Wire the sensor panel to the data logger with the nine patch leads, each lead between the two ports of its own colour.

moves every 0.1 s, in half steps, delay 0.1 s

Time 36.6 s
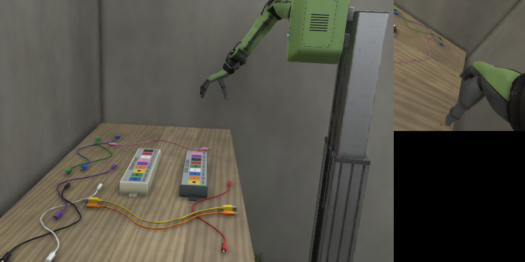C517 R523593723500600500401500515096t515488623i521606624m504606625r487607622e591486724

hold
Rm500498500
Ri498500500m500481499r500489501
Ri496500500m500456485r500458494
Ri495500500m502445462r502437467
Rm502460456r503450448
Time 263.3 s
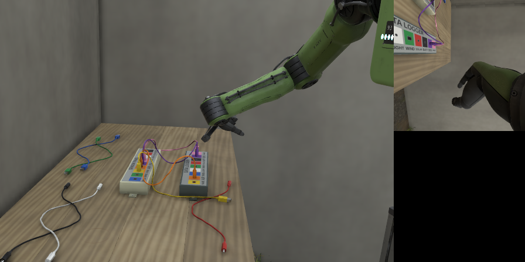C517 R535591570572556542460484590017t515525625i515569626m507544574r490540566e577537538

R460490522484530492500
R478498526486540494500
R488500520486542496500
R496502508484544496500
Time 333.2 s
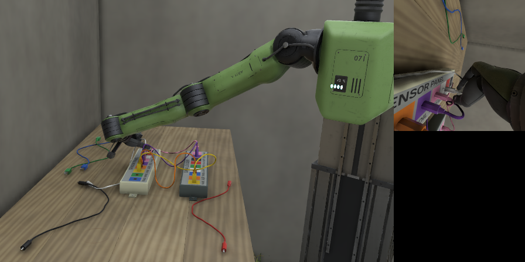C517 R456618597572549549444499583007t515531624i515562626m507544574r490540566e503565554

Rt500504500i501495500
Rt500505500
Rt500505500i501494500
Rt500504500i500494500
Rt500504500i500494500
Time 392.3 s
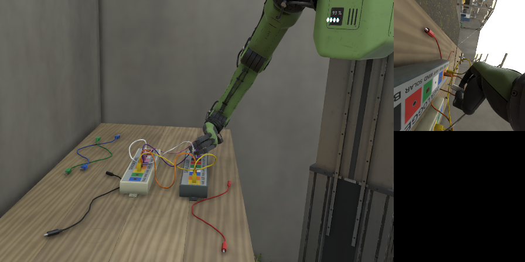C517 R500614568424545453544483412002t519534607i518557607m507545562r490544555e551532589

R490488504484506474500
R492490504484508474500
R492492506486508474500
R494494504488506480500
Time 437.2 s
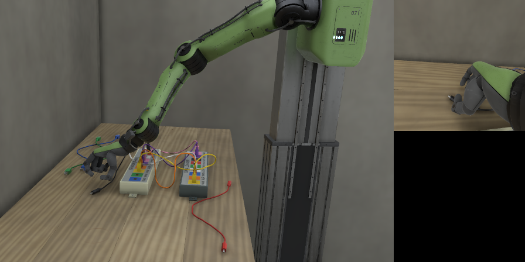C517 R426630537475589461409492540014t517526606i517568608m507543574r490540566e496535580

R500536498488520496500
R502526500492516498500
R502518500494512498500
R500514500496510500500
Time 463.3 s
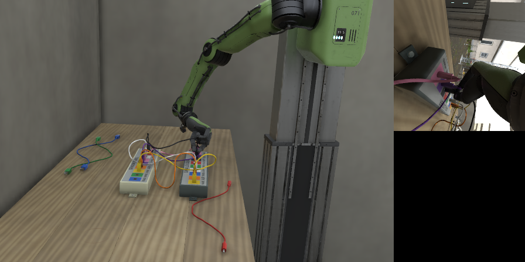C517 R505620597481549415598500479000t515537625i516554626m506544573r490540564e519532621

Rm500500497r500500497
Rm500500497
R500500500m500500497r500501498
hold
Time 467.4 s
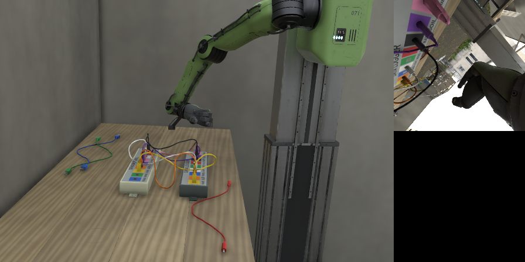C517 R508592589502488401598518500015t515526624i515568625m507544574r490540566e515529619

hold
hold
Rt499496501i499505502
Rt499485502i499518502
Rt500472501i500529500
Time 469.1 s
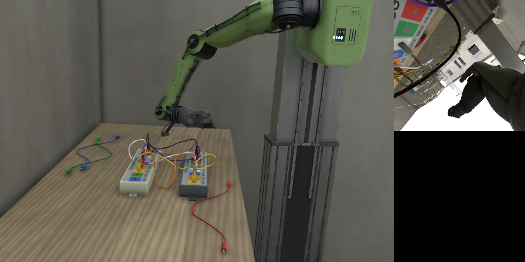C517 R508587566523483404597512521048t515503623i515589625m507544574r490540566e505525610

R507460378498458504500t501511485i501490485
R509456380498454506500t501512489i501491492
R517452382500452508500t501512494i501490498
R527454384502452512500t501509498i501495500
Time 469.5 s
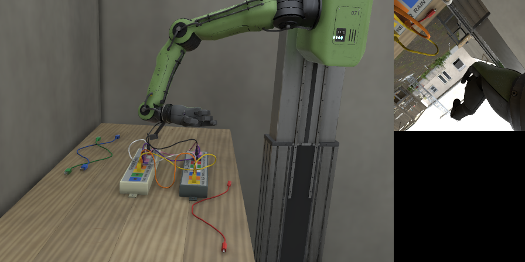C517 R511578540553483417584515552026t516518608i516574608m507544574r490540566e491517589

R543470392510456516500t500503499i500495500
R557490404518466522500
R553528434528488526500t500499500i500498500
R544560462536510530500t500502500
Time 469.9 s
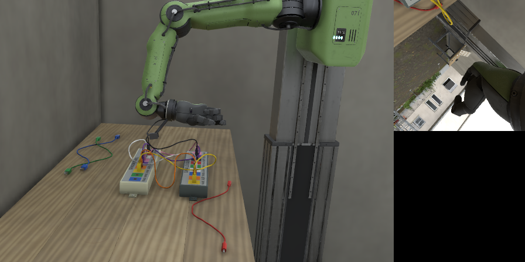C517 R522575518577499436563518575017t516524606i517568608m507544574r490540566e484504561

R536572478538524530500t500499500i500498499
R532570482536528530500t500506498i501492497m500500498r500500498
R530566484536528528500t500502499i500498499m499500500r499500500
R530558484536530528500t501507498i501496498m500500498r500500498
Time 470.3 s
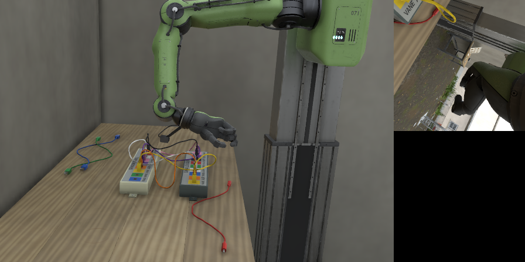C517 R529591512562534429572512568012t517527605i518563606m507544573r490540565e484503559

R528552486536532526500t500499501i499505502m500500501r500500501
R526544490534534524500
R526536496532536522500
R524528500530538520500
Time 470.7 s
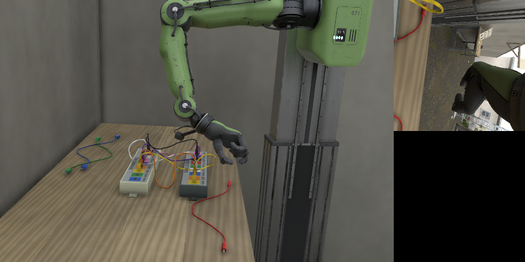C517 R534602510535561429585510551013t517527606i517567608m506544574r490540566e484503558

R522522502528538520500
R520514504526538518500
R520506508526540516500
R518500510524542516500
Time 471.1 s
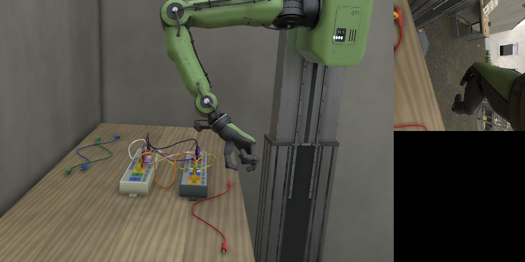C517 R538607511506579438595514527014t517527606i517568608m506544574r490540566e484503559

R516494514520544516500
R512488516518546516500
R510480518516546514500
R506474520514546514500
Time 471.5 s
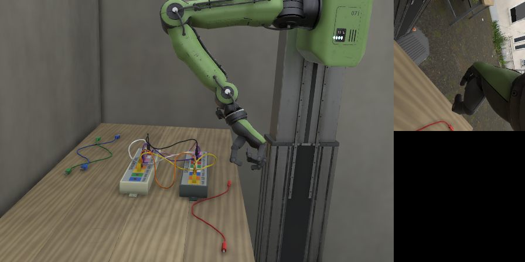C517 R540605514478586454597523497014t517527606i517568608m506544574r490540566e484503559

R498472522512548516500
R486472522510550518500
R464476518506552522500
R442482514504552528500
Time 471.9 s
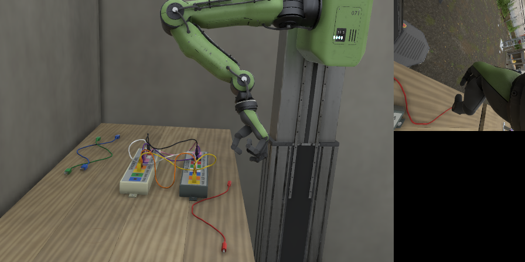C517 R538599520455585474587535465014t517527606i517568608m506544574r490540566e484503559

R426486513500552530500
R418484513496552534500
R416478515492552534500
R418474517490552534500
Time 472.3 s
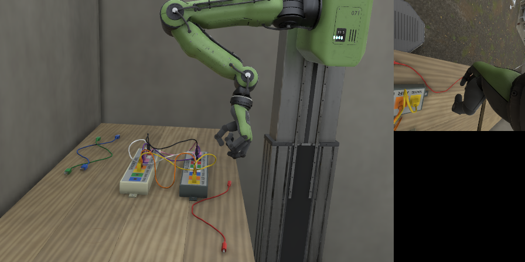C517 R521595524430572497556552435014t517527606i517568608m506544574r490540566e484504559

R424470523488552534500
R432470535488552532500
R455486564492556520500
R477506592494560508500
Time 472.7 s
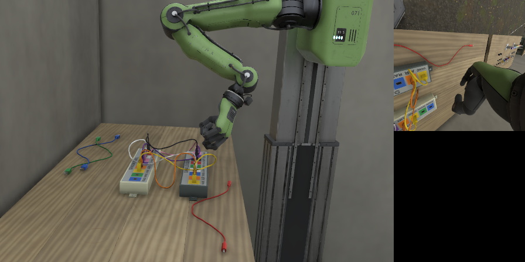C517 R505589531420555522514554417014t517527606i517568608m506544574r490540566e484506564

R499520610498562500500
R515524618500562498500
R525518616502562500500
R529512610504560504500
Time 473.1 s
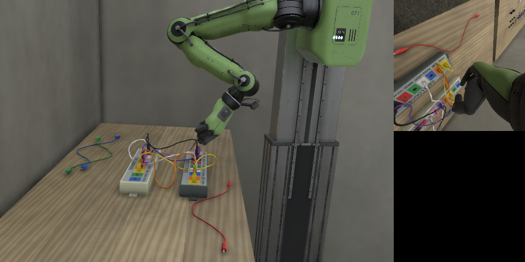C517 R507593557438556556474552419014t517527606i517568608m506544574r490540566e489516585

R535508602504556506500
R537506590506550506500
R537504572506540504500
R532504552504530502500
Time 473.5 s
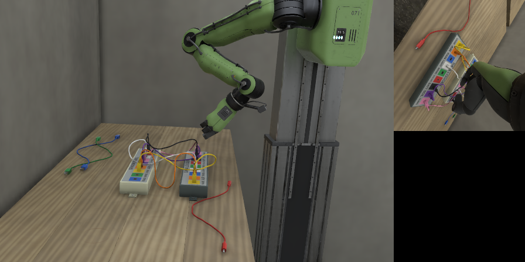C517 R515595579463551578443553438014t517527606i517568608m506544574r490540566e501524605

R520502526502516500500
hold
R500500500
hold
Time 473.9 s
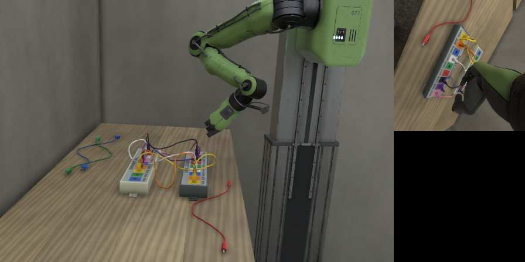C517 R519595584471550581436553444014t517527606i517568608m506544574r490540566e507527611

R500500500 B501500501
B508500506
B522500517
B537501528
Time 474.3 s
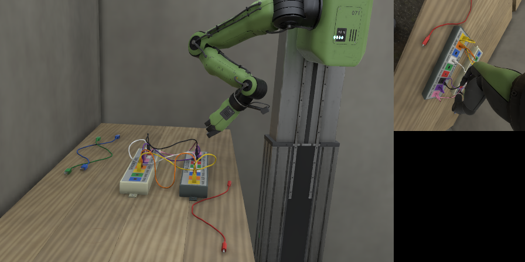C517 R519595582470551581437553443014t517527606i517568608m506544574r490540566e507526610

B549502537
B555502541
B556502541
R502498502 B551502537
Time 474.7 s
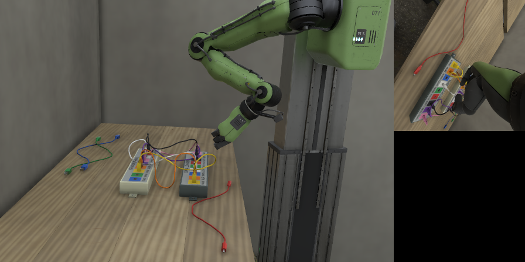C517 R524595549461550577444554437014t517527606i517568608m506544574r490540566e508526580

B541501531
R500500506500500500500 B527501520
B512500509
hold
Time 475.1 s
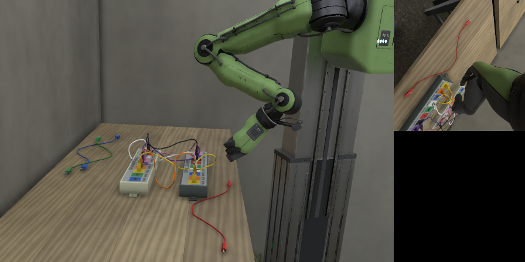C517 R531595526455550574449554433014t517527606i517568608m506544574r490540566e512527552

R496500510
hold
hold
hold
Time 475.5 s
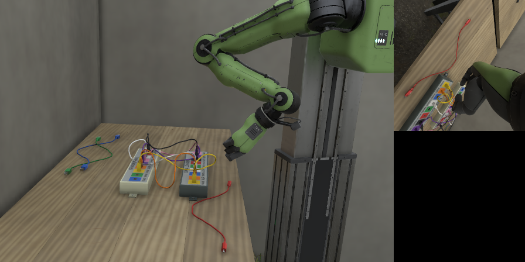C517 R530595528455550574449554433014t517527606i517568608m506544574r490540566e513527552

R496496496508488498500
R490492498514480498500
R496498504506492498500
R508504510494512500500
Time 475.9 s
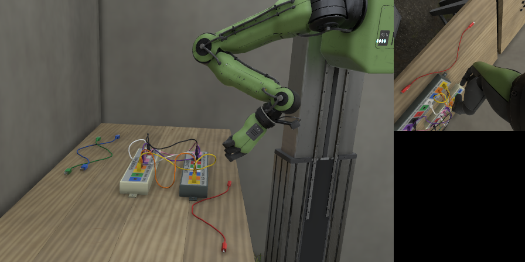C517 R529594527449546573455558432014t517527606i517568608m506544574r490540566e512526551

R518510514482528502500
R524512514474540504500
R524514514470546506500
R524514512470548508500
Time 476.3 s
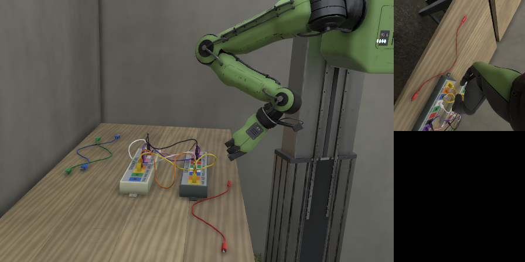C517 R533597530466556575439547436014t517527606i517568608m506544574r490540566e514527554

R524512512470548508500
R522512512470546508500
R516518520476546510500
R506526532482548516500
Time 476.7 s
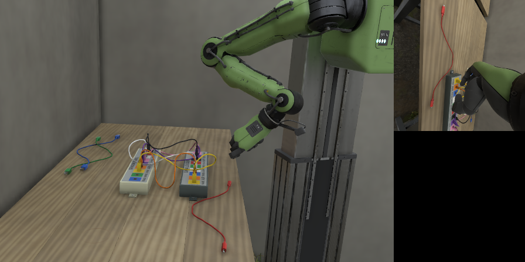C517 R539600532487571569416530454014t517527606i517568608m506544574r490540566e518529559

R492532546488550522500
R482538560494548526500
R477538568500542528500
R477532566502536528500
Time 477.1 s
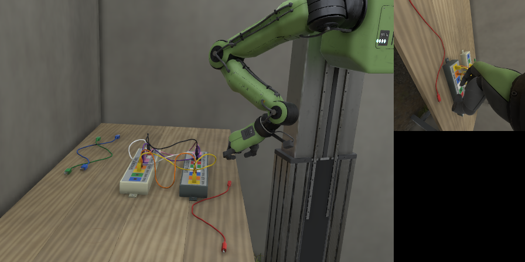C517 R538608544499575566402511486014t517527606i517568608m506544574r490540566e524531566

R478524558504528524500
R484516546504520518500
R490508526504510510500
hold
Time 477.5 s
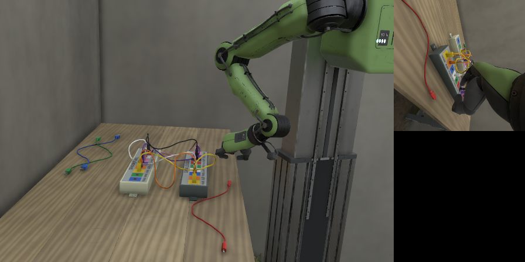C517 R534613555500573568400495505014t517527606i517568608m506544574r490540566e529532571

R500500498
hold
R500502502
R500516516504500496500
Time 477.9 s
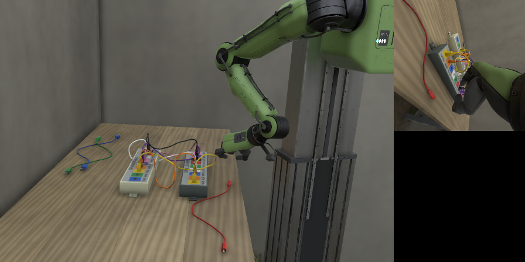C517 R533613555500573569400495505014t517527606i517568608m506544574r490540566e530532571

R498532532510500494500
R498546534512504494500
R500554530510506496500
R500560520506506498500
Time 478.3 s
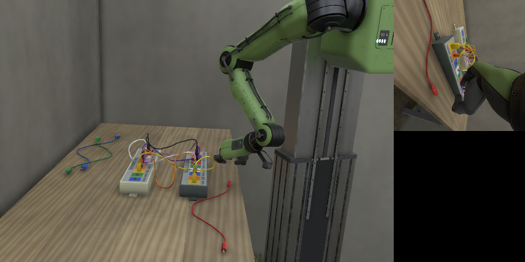C517 R533621562504568573400498507014t517527606i517568608m506544574r490540566e533535572

R500562514502506498500
R500554508500506498500
R500542504498504500500
R498532500498504500500
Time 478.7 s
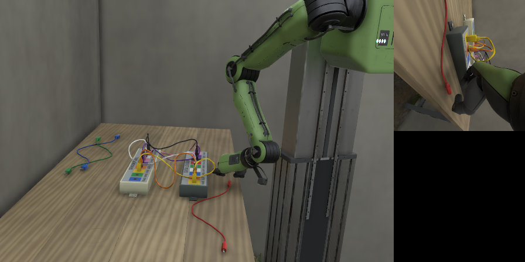C517 R533633565508566575401500511014t517527606i517568608m506544574r490540566e538542570

R500524500498502500500
R500518500498502500500
R500516500
R500514498
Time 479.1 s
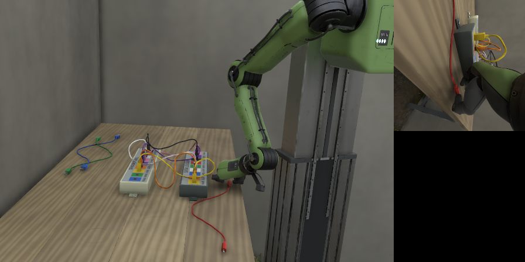C517 R533638565510567574401500513014t517527606i517568608m506544574r490540566e540546569

R500512498500500500500
hold
hold
Rt501504500i500496500
hold
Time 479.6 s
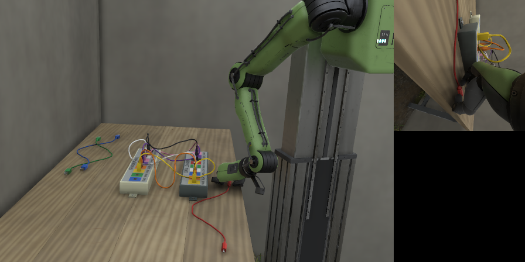C517 R533640565510567574401500514014t516527606i517568607m506544574r490540566e541547568

Rt501504500i501495500
Ri501495500
Ri501495500
Rt501502500i501495500
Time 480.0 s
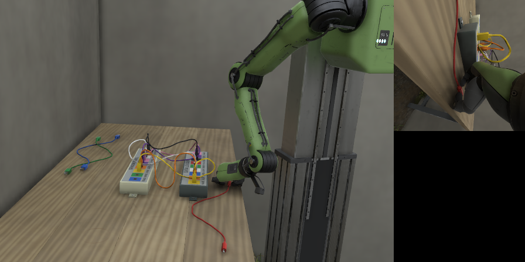C517 R533640565510567574401499514008t517531606i518564608m506544574r490540566e541547568

Rt500502500i500495500
Rt500503500i500495500
Ri500495500
Rt501503500i501495500
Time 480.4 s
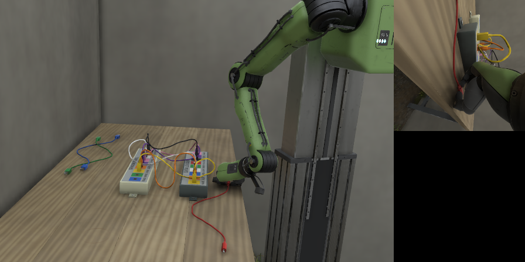C517 R533640565510567574401499514004t517533606i518561608m506544574r490540566e541547568

Rt501500500i500499500
Rt501501499i501497498m500500499
Rt501504498i501494497m500500497r500500497
Rt501506497i502492496
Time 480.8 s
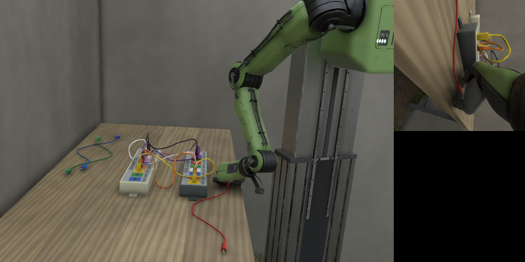C517 R533640565510567574401499514003t517534606i518560608m506544574r490540566e541547568

Ri501493497m500500497r500500497
Rt501506498i501493497m500500497r500500497
Rm500500497
Rm500500497r500500497
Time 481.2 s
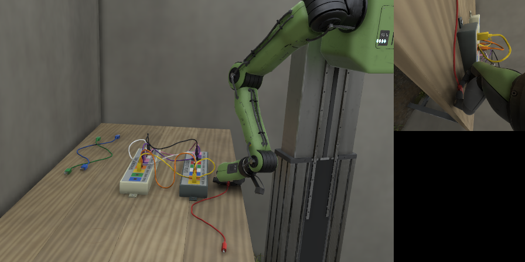C517 R533640565510567574401499514002t518535605i518559607m507544570r490540562e541547568

Ri502492497m500500497r500501497
R502502498
R502494498m500500497r500501498e502492500
R502478498e502476500
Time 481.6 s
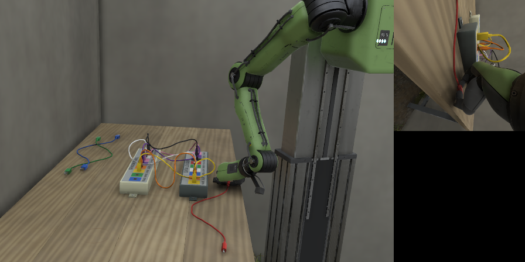C517 R533640565510567574401499514001t518535605i519559608m507544566r490541558e541547568

R500460500i500493497m500501498r500501498e500462500
R500454500t500503499i500496498m500501498e500456500
R500460500t500502499i500496498m500501500e502460498
R500472502r500500501e504470496
